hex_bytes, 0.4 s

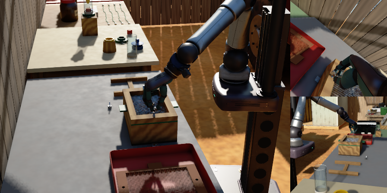R 32 714 1385, -5 100 -1, -99 -6 -16, 7, tips 15 32 124, 24 56 126, 6 54 125, -10 43 56, -22 41 51. Base. Camera 870, 0 44 90, 100 0 0

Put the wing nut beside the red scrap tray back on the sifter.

7F68068AC800800800FFF800800800800800800800800800800800800800800800800800800
